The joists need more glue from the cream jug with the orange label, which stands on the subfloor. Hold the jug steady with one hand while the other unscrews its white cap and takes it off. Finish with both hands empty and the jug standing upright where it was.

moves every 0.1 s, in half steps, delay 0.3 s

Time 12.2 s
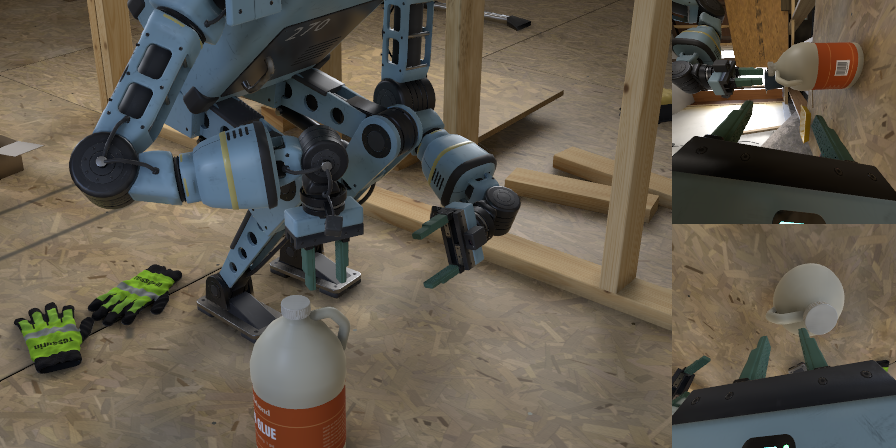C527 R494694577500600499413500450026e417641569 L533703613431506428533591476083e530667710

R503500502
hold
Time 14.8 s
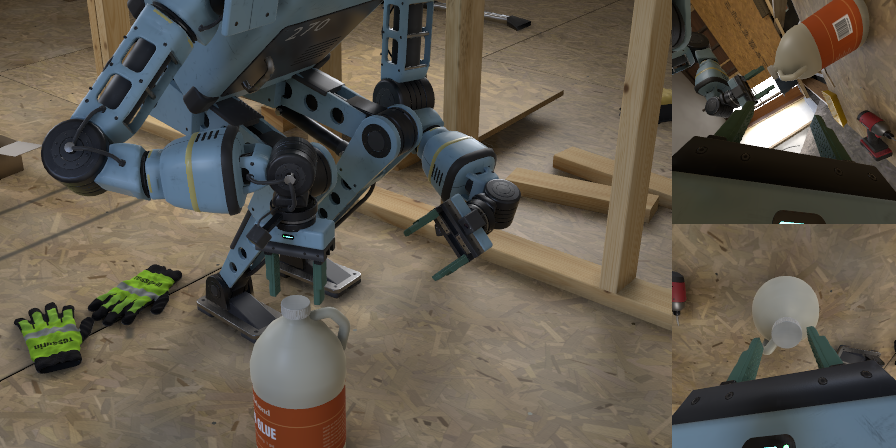C527 R481698569500600500407500536062e405639577 L532700611431506428553573456079e530667710

R500510500
hold
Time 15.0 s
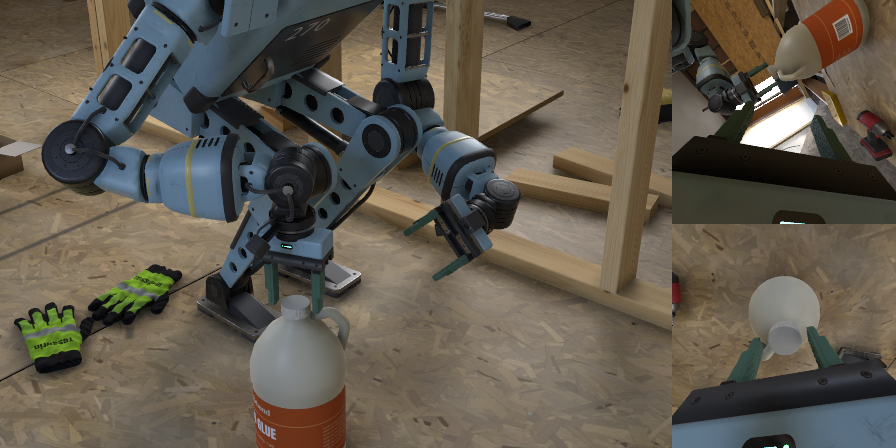C527 R480700569500600500407499536062e404640578 L532700611431506428553573456079e530667710

hold
R500500500500500500460
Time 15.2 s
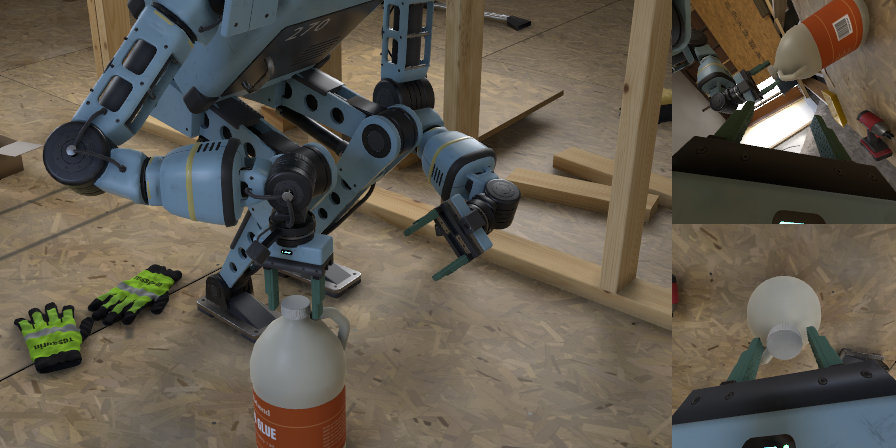C527 R480702569500600500407500536062e404640579 L532700611431506428553573456079e530667710

R500500500500500500460
R500500500500500500460
R500500500500500500460
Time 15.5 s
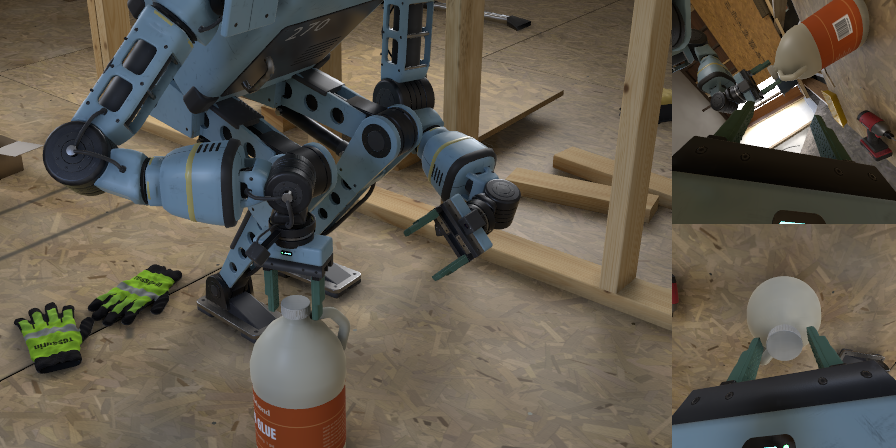C527 R480702569500600500407500536055e404640579 L532700611431506428553573456079e530667710

R500500500500500500490
R500500500500500500490
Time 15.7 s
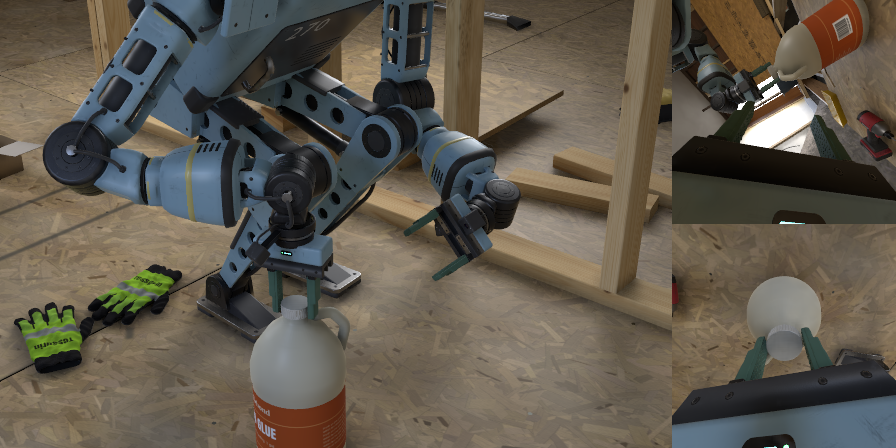C527 R480702569500600500407500536044e404640579 L532700611431506428553573456079e530667710

R500500500500500500490
hold
hold
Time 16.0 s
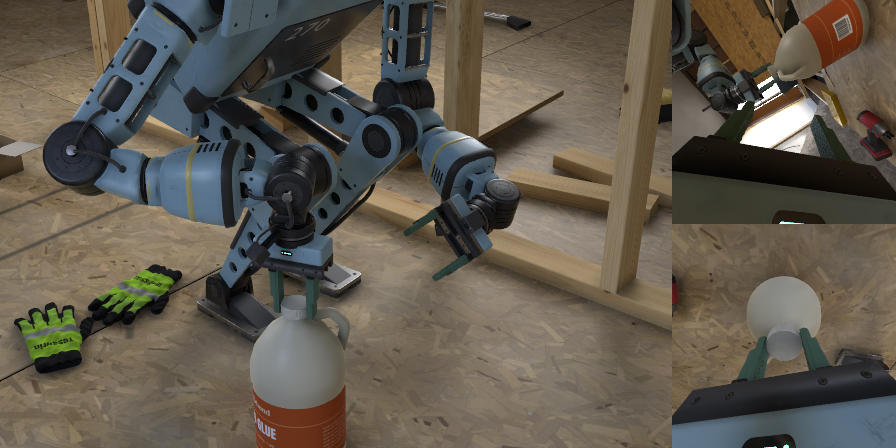C527 R480702569500600500407500536043e404640579 L532700611431506428553573456079e530667710

hold
hold
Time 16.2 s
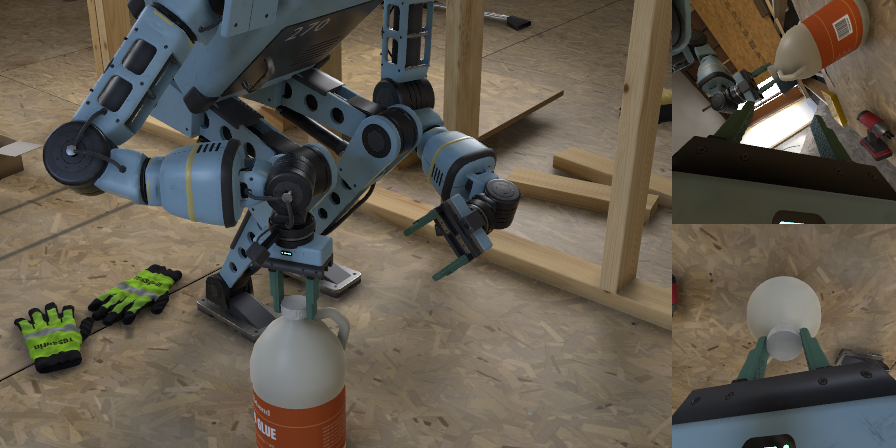C527 R480702569500600500407500536043e404640579 L532700611431506428553573456079e530667710

R500488500 L500498500493500492489
R502476501500496500500 L501498498486502482500
R509464504498484499500 L501494498476506465500
R518462509498468499500 L501490498464508451500
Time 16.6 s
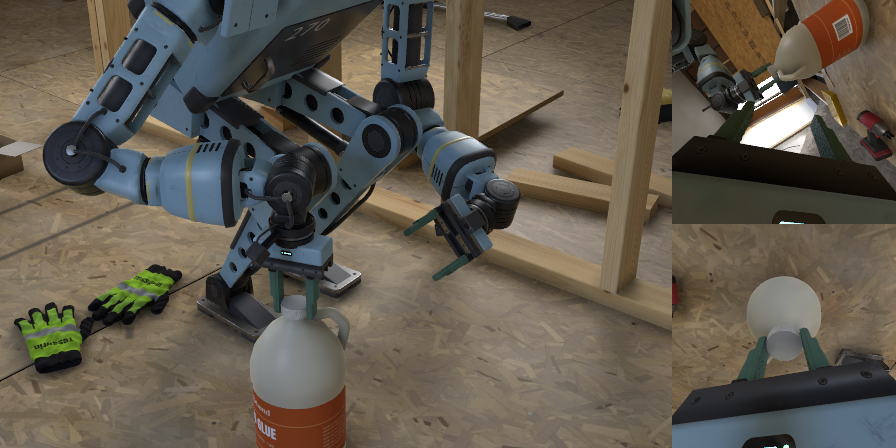C527 R480702569500600500407500536043e404640579 L532700611431506428553572455079e530667710

R524464515501454498500 L501490498454510438500
R526476519501446498500 L502490497448512432500
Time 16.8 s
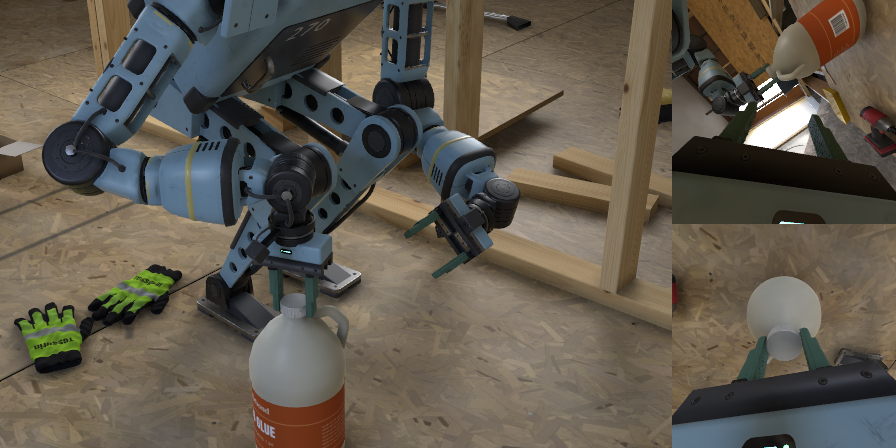C527 R480700569499600500406499534043e405639577 L533699611431508428559564450068e531667710

R527486520501442498500 L502488497447514431500
R529490519500442500500 L504488498447516431500
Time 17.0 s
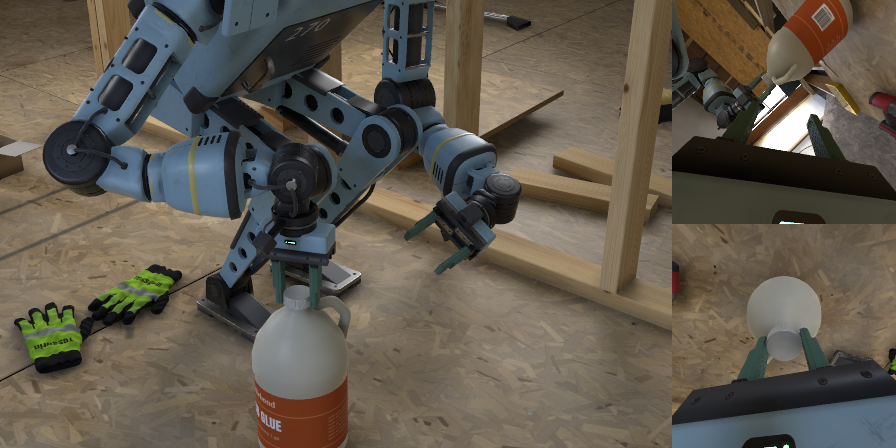C527 R483696570500600499402500520043e406639575 L533698611431512429568543441068e531667712

R529490519500444500500 L504488498448518429500
R527490517500444500500 L505488496448520429500
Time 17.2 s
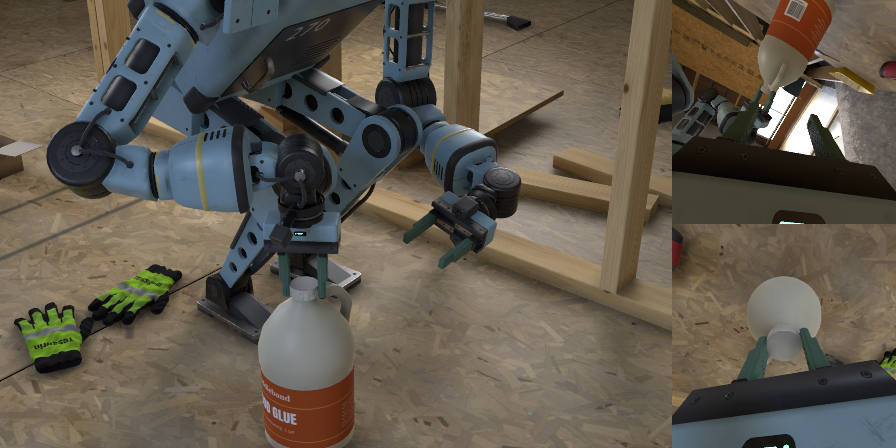C527 R485695572500600500400500499043e409639572 L533697610431516429572511432068e532667713

R527492517501444498500 L502488497448524432500e514500508
R529492519500444500500 L504490498450524433500e515500506
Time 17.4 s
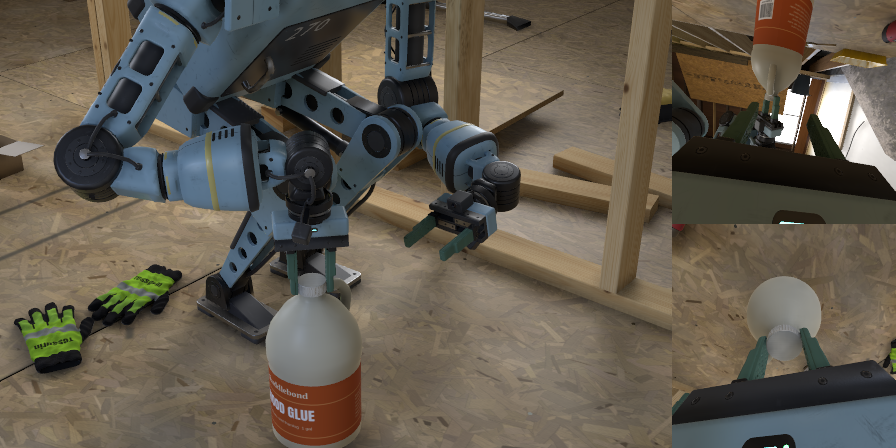C527 R488694574500600500403500477043e412640570 L533696610432521430567479429068e534667714

R527492520500444500500 L502488497454524438500e517500507
R526492519500444500500 L502490497460522446500
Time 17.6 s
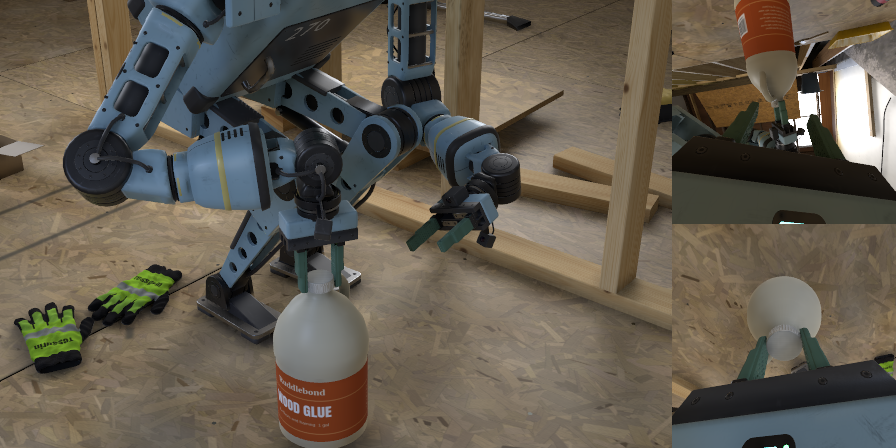C527 R491694576500600500410500457043e415640569 L534695610433526431552449431068e536667715

R526494519501442498500 L501494498471516461500
R529492519501442498500 L500496500481510476500
